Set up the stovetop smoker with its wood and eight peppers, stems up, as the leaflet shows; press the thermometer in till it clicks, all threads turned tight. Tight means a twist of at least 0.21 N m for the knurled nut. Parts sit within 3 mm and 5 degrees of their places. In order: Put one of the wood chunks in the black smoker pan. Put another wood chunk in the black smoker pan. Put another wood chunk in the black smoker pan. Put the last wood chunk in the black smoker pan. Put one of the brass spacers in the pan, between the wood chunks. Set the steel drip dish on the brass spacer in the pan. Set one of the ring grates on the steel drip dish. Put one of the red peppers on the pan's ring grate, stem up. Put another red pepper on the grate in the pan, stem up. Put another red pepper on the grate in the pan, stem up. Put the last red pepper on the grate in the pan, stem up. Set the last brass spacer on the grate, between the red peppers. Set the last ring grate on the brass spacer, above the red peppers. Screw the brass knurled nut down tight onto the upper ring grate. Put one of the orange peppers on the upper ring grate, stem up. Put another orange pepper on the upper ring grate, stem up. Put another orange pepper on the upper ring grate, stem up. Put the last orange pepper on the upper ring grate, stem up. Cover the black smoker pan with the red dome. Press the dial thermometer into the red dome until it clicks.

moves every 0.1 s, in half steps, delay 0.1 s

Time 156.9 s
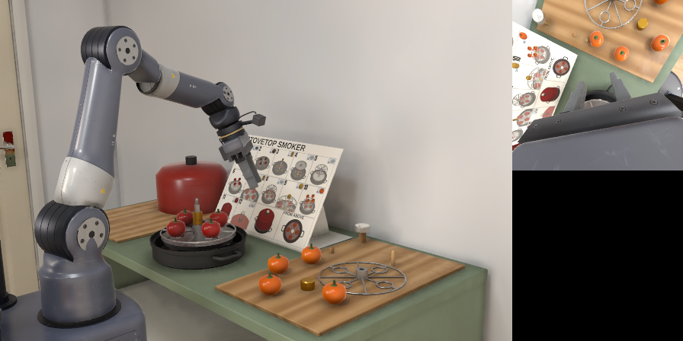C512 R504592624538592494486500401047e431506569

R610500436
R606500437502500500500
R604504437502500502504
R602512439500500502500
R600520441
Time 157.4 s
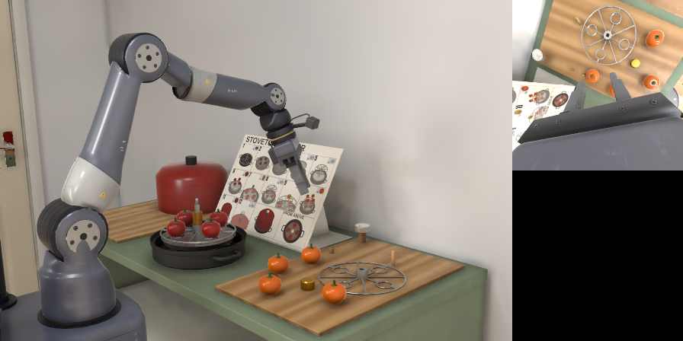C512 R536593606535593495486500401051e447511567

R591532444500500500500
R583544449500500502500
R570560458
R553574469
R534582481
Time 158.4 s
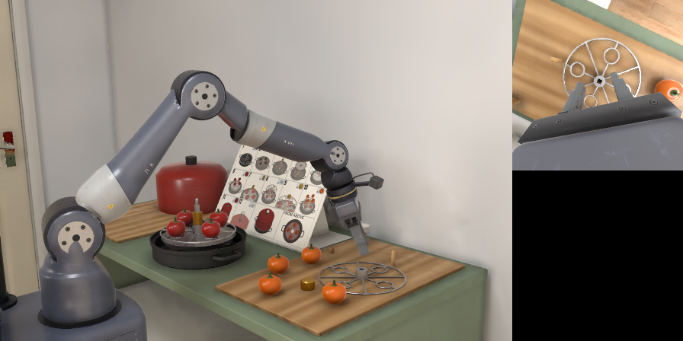C512 R559627593534594495486500401051e472530569

R498516500
R498504498
hold
hold
hold
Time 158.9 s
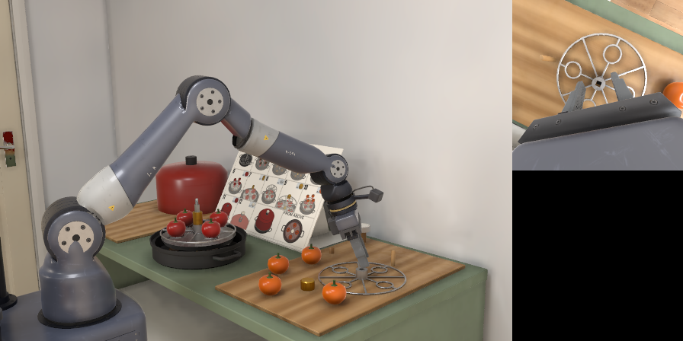C512 R559631592534594495486500401051e472531569

hold
R498498500
R496496500
hold
R498498500
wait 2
R494516501
R492532503
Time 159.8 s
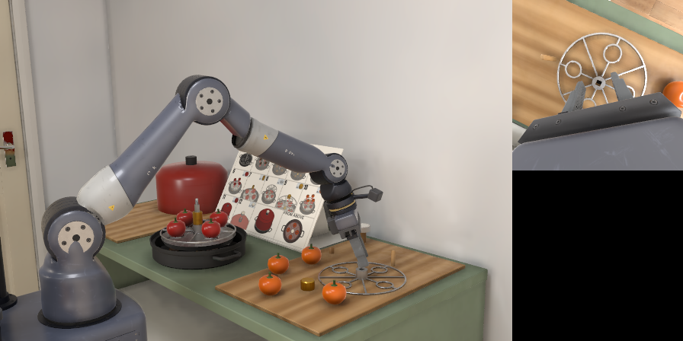C512 R559632593534594495486500401051e472531569

R494536503
R496530500
R498516498
hold
hold
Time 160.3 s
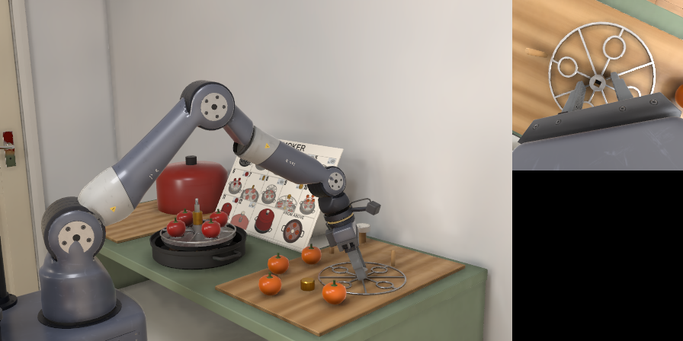C512 R558638593534594495486500401051e474534570

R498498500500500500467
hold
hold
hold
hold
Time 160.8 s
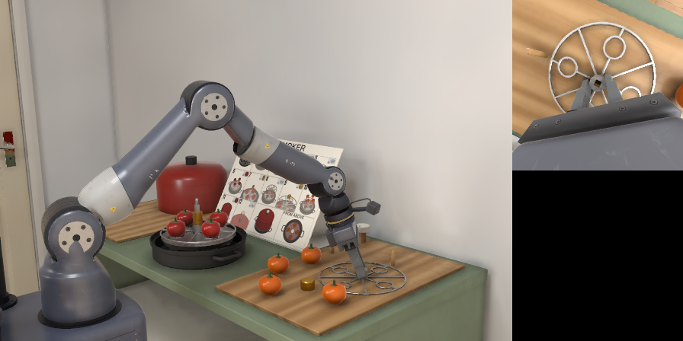C512 R558638593534594495486500401028e474534571

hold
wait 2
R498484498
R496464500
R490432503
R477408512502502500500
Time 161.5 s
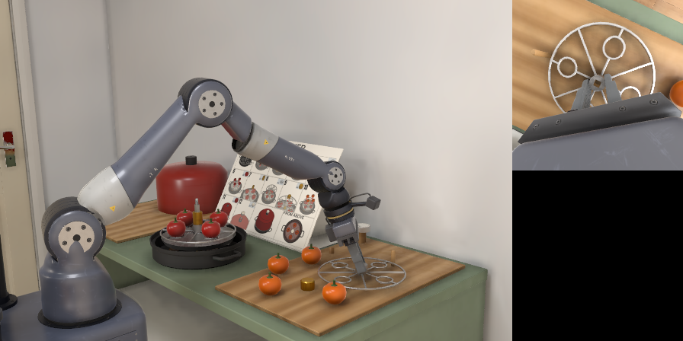C512 R557629594534594495486500401029e471530570

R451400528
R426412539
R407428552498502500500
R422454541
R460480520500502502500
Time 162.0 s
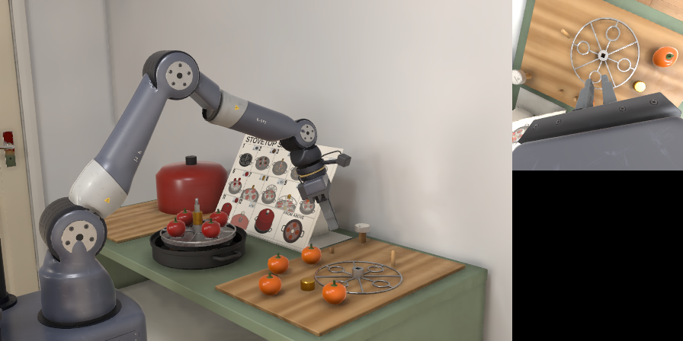C512 R539610604535594494484500401018e454516570

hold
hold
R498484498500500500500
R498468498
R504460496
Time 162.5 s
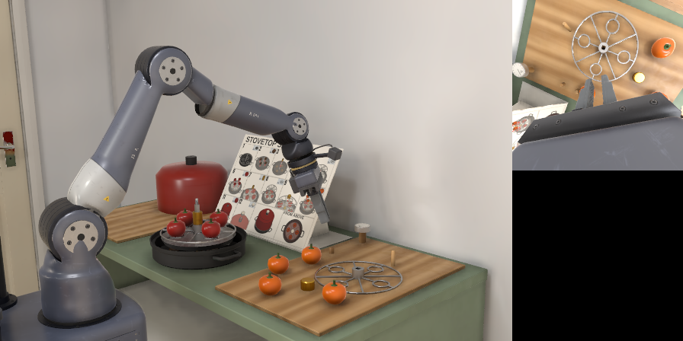C512 R538607605534594494484500401018e452515569

R513468491500500500513
R532502479
R551540468500498500523
R563572466
R564586464500498500512
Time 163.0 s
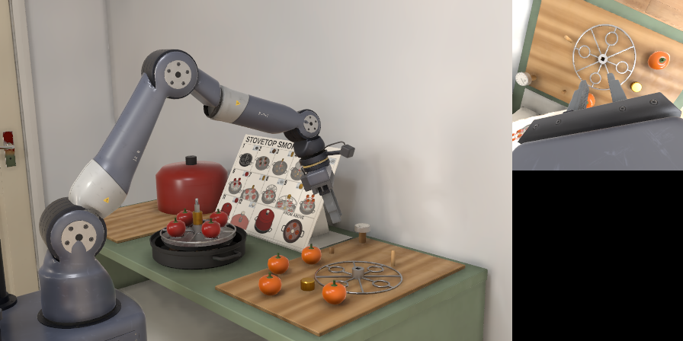C512 R548611599534594495485500401043e460520569

R555588469
R540580476
R519558488
R505538494
R498518498
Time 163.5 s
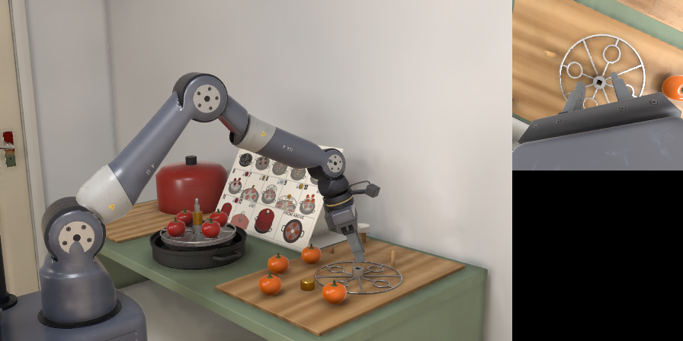C512 R557630594533594495485500401050e471530570

hold
hold
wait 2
R494516501500498500500
R492532503
R494536501
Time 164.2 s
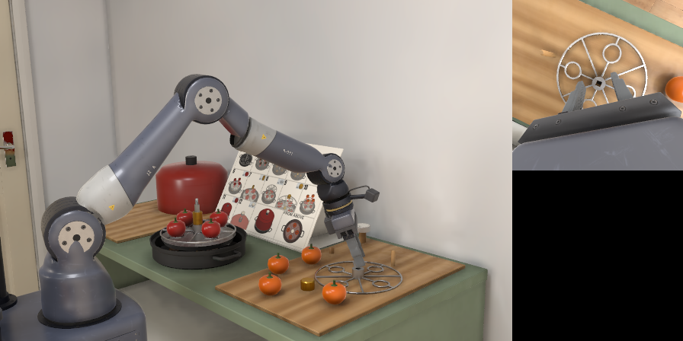C512 R557635594534594495486500401050e472532571

R498528500
R498516500
R498504500
R498498498
R498498498500500498467
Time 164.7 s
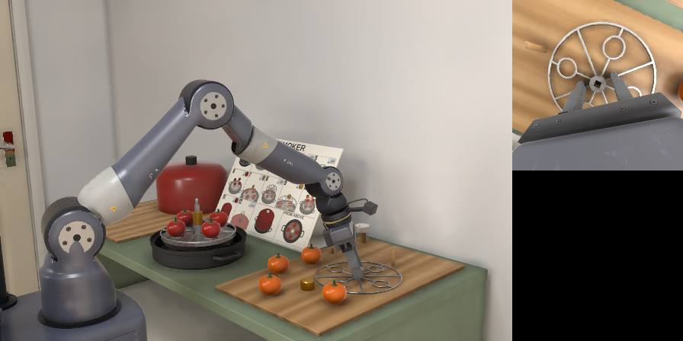C512 R556639595534594495486500401050e474534571

hold
hold
hold
hold
hold
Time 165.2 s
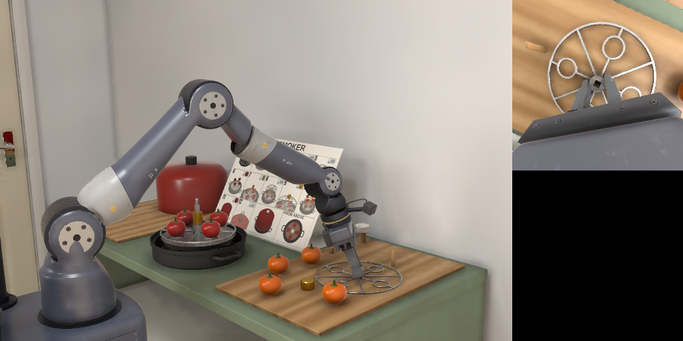C512 R556639595534594495486500401028e474533571

hold
hold
R498484498
R498466498
R498440498
R494422501
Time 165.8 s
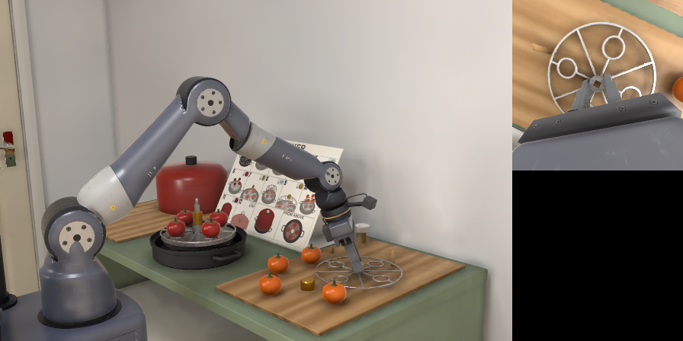C512 R556632594534594495486500401028e471530570

R479410512
R458414524500502500500
R430426538
R409438548500502500500
R401452555500504500500
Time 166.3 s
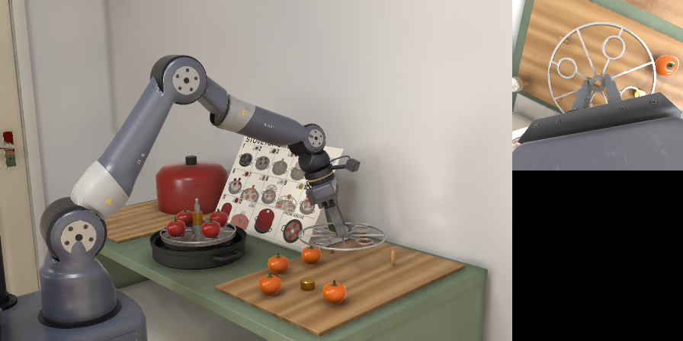C512 R542612602535594495485500401028e456518570

R398462557
R394466559502502502500
R390470558502504502500
R392472558
R392472558500502500500
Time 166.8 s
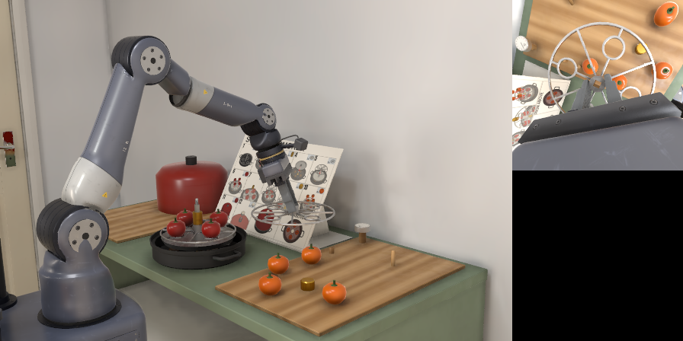C512 R514603618534594494482500402028e439509571

R392472558500502500500
R392474558500504502500
R394474559
R396474559502502500500
R394474559502504500500
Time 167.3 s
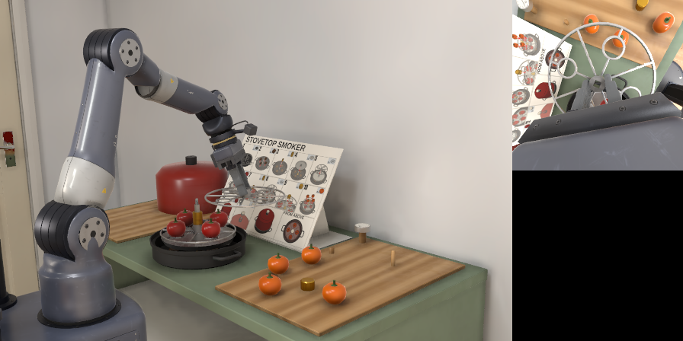C512 R483596636534594493479500402028e426506573

R392474558
R401482555500502502500
R409492550500502502500
R432512538
R460528522502502500500
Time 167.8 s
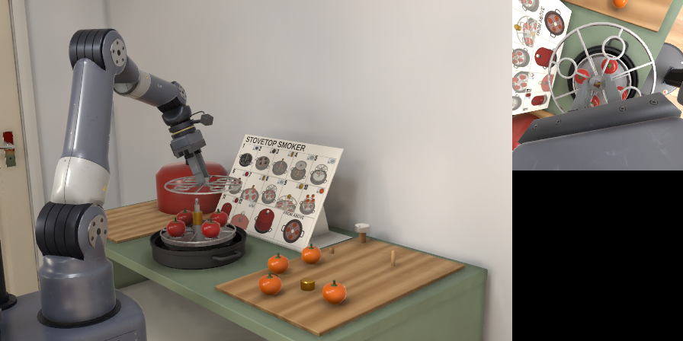C512 R461594648534594492477500403028e419507578

R483532509
R496528502
R500516498
hold
hold
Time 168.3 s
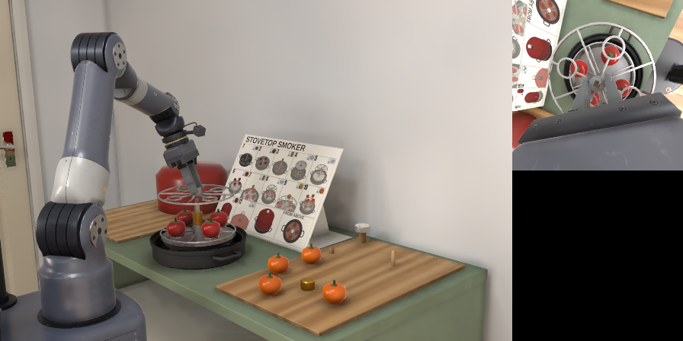C512 R459600649534594492476500403028e419508581

hold
hold
hold
R502498496
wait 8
R500498498
R498502502
R498506504
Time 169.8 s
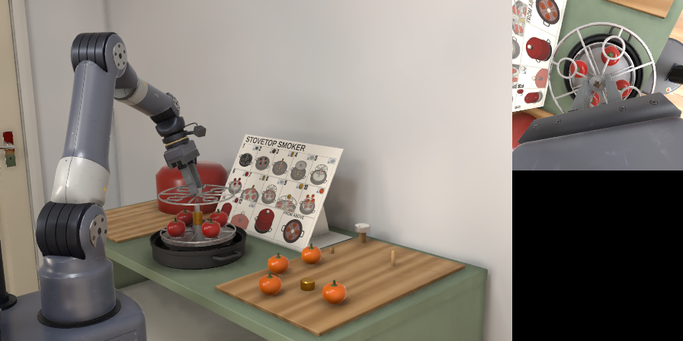C512 R459600650534594492476500403028e419508581

R498508502
R500508500500500500500
R500508498
R500508498
R500508496
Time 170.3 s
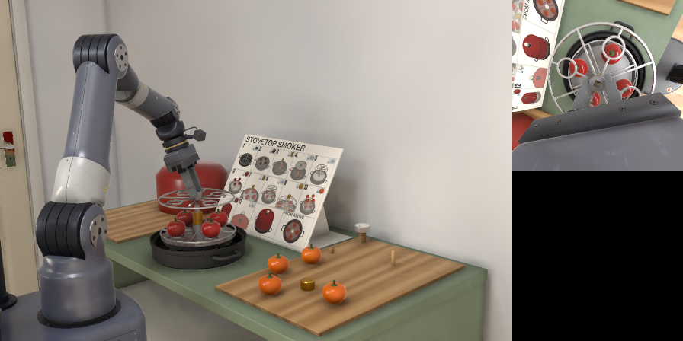C512 R459604650534594492476500403028e419509583

R500508496
R500508498
R500508498
R500510498
R500508498
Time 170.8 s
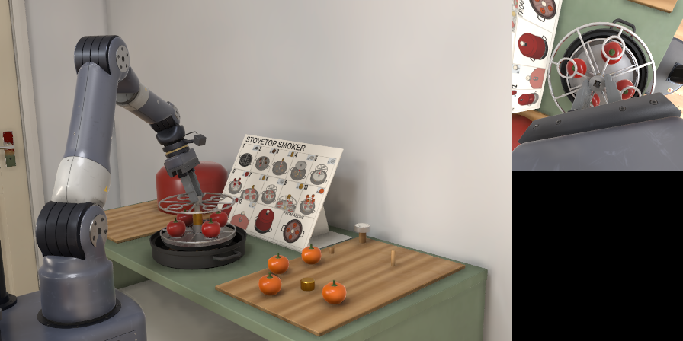C512 R459607650534594492476500403028e419510584

R500508496
R500506496
R500502498
hold
hold
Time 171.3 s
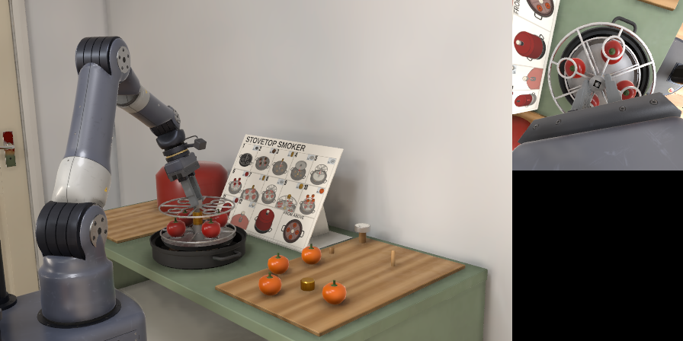C512 R459609650533594492476500403028e420510585

R500504498
R500510498
R500512498
R500510496
hold
R500500498500500500513
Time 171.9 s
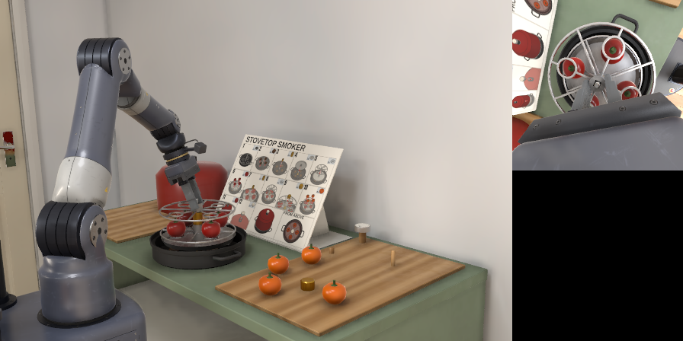C512 R459612650534594492476500403028e420511586

hold
hold
hold
hold
hold
R500484496
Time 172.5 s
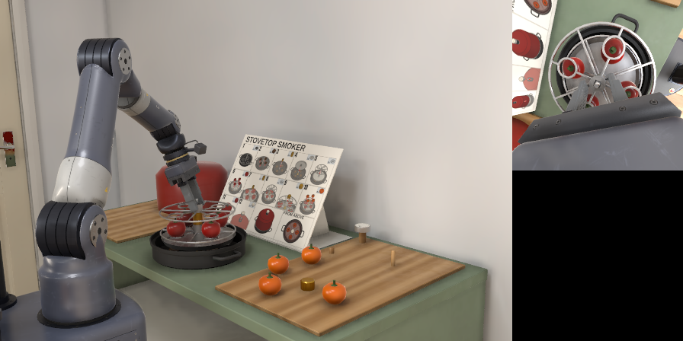C512 R459611650534594492476500403041e420511586

R500466496
R505444490
R516432481500500502500
R540426457501498506500
R562434433503496510506
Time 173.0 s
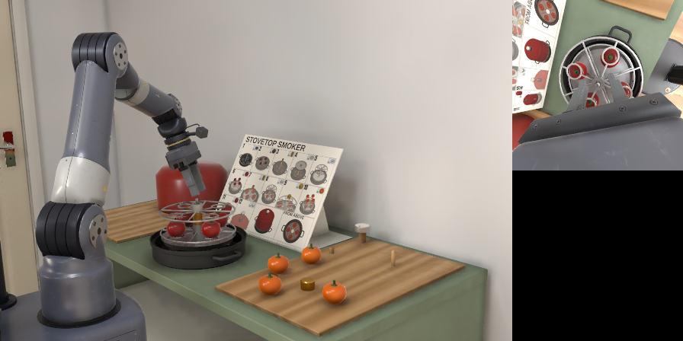C512 R465595644531595493477500403041e420507577

R580450413503496512500
R587470407501496512500
R589484406501496512500
R589492404503498512503
R591496402503498512500
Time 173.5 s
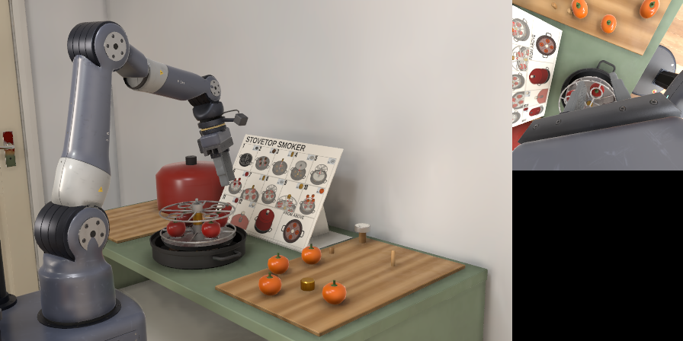C512 R488589619519598497480500402050e424503563

R589498406501496510500
R589502406501496510500
R587506405501496512505
R584514411501496512500
R580526415501496510500
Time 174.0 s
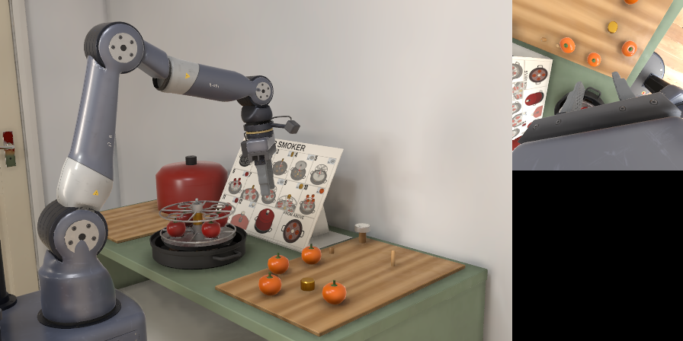C512 R509591597508600499483500401055e435505559

R573542422501496510500
R564554432499498508500
R549568446499498506500
R536580461500498504500
R522588476
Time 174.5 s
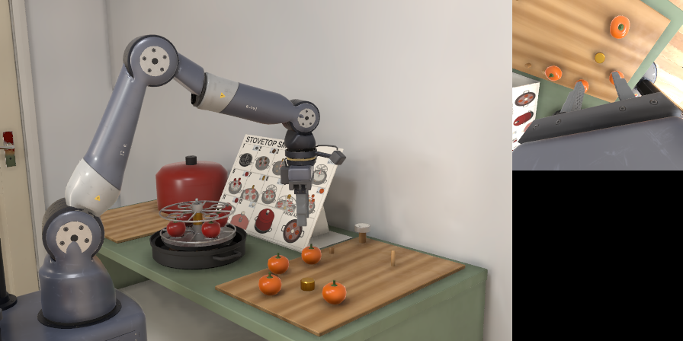C512 R525607581500600500486500401055e452512558

R511592489
R502588496
R498582498500500500500
R498560500
R500540500
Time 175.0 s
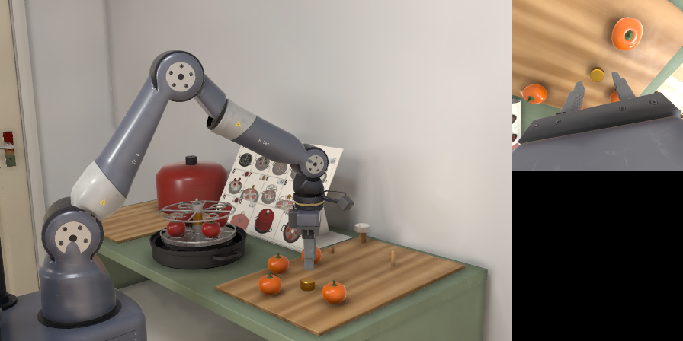C512 R526629579499600500486500401055e462519560

R500518500
hold
hold
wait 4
R496498500
hold
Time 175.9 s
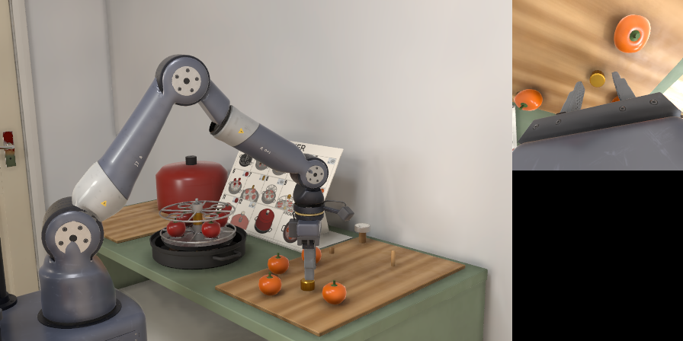C512 R526632579500600500486500401055e463520560

hold
hold
R494516501
R489532505
R492536503
R498530502
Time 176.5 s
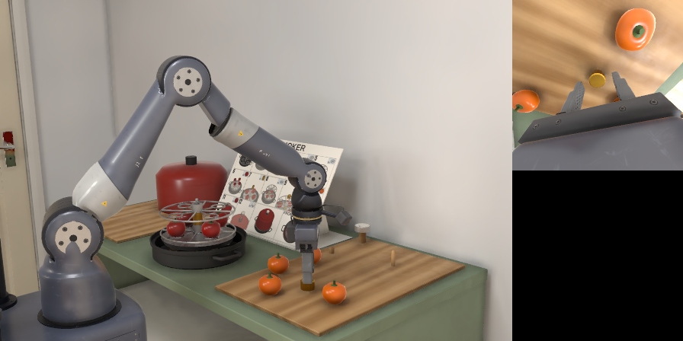C512 R525636580500600500486500401055e465522561

R498518500
hold
hold
R498498498500500500471
hold
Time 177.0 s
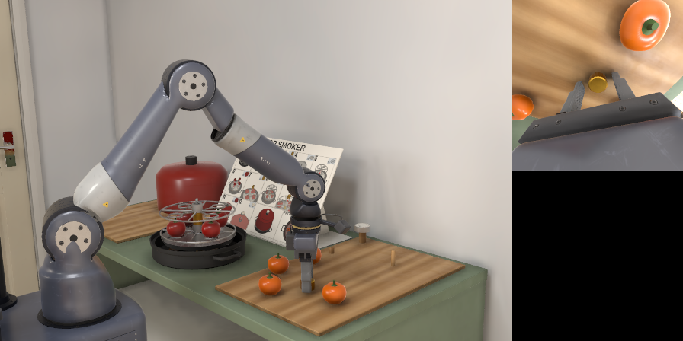C512 R525639580500600500486500401047e466523562

hold
hold
hold
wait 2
R500498500500500500493
hold
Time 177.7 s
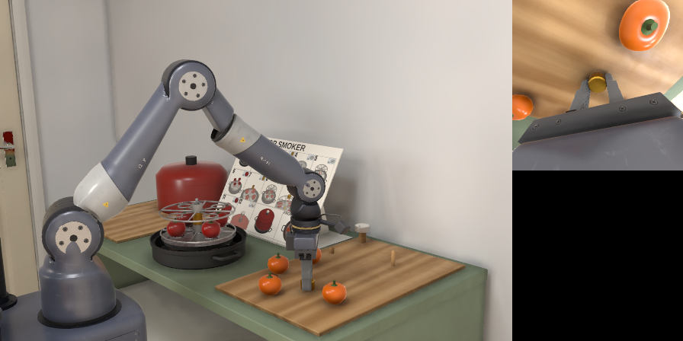C512 R525639580500600500486500401031e466523562

R498498498500500498504
R498498498
hold
hold
hold
R498484500
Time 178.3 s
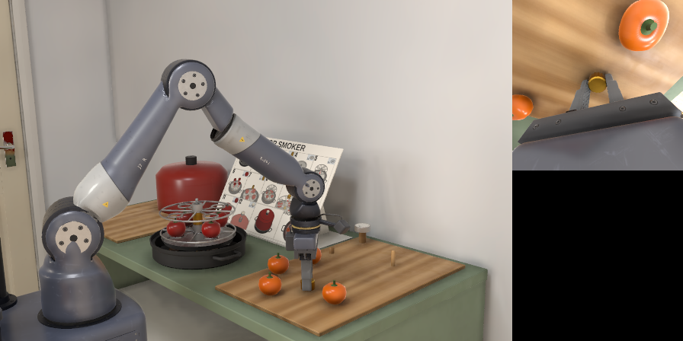C512 R525639580500600500486500401031e466523562

R496466502
R485446515500498500500
R467434529500496500500
R443432553500492502500
R423438571500490502500
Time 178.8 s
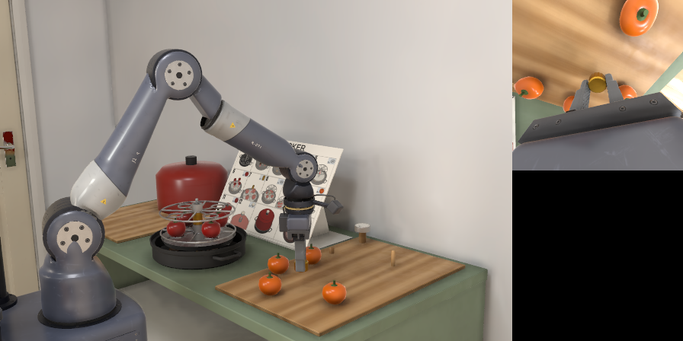C512 R518626587500600500489500401031e456515562

R414448581500488500500
R412450584502488500500
R410452586502488502500
R410454584502488502500
R410454586500488500500
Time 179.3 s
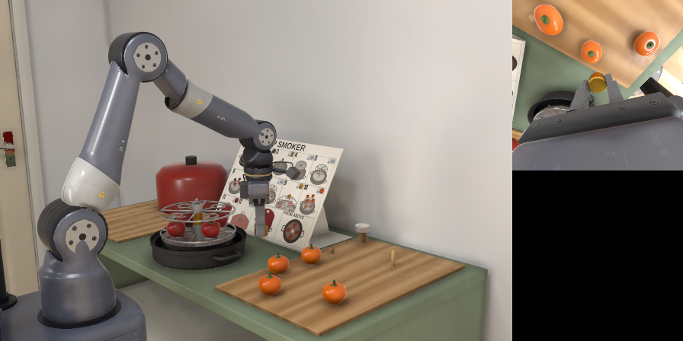C512 R495613609500600500500500400031e438508566

R410456584500488500500
R412456582502488502500
R412454582502488502500
R412454582502488502500
R412456584502488500500
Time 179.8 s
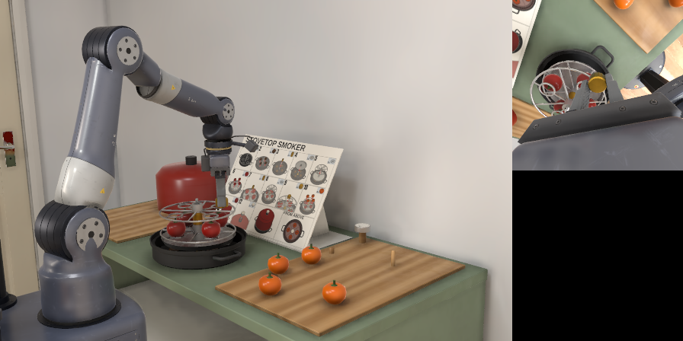C512 R468600634500600500513500401031e427505570

R417464579500488500500
R423474573500488502500
R443498555502492502500
R465520533502496502500
R485528515
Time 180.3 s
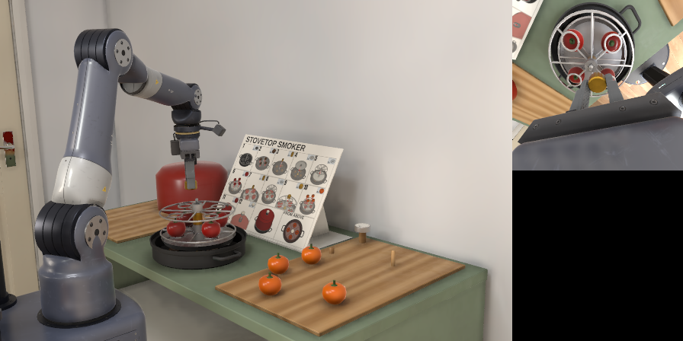C512 R453598649500600500520500402031e422507577

R496528504
R500516500
hold
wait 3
R502500496
hold
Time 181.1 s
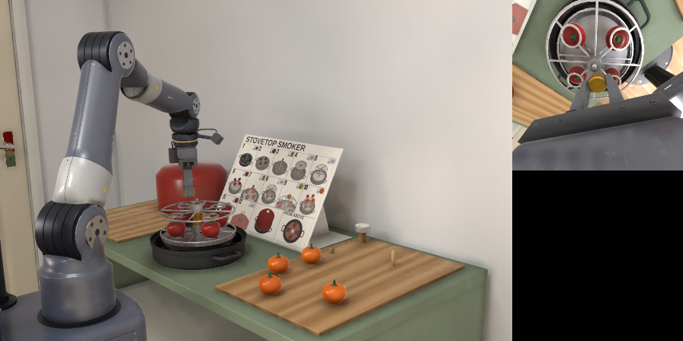C512 R453602649500600500520500402031e423508579

hold
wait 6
R512498499
R522498502
R524502504
R518506504
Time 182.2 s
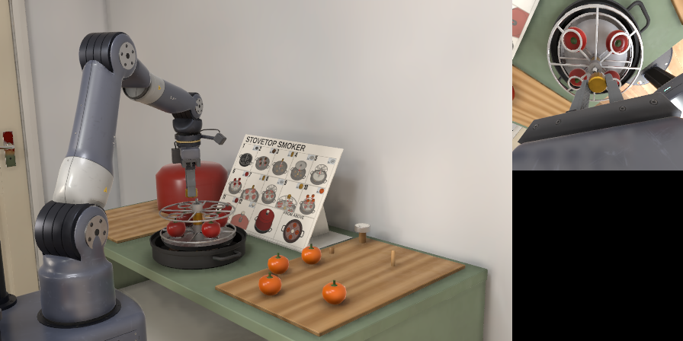C512 R457602650499600500520500402031e425509580

R510504499500500498500
hold
hold
hold
R500500498
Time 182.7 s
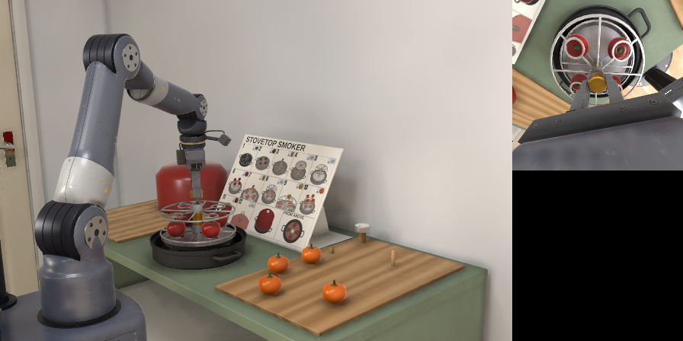C512 R458603650500600500520500402031e425509581

R500504498
R500506498
R498508498
R498508498
R500508498
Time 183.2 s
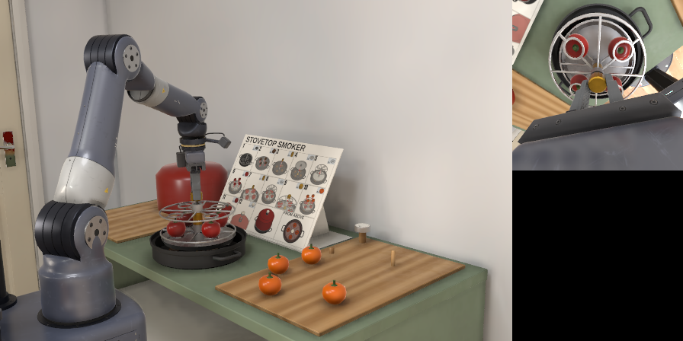C512 R458605650500600500520500402031e426509581

R500508498
R500508498
R500498498
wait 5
R500498498500504500505
R500498498500522500500
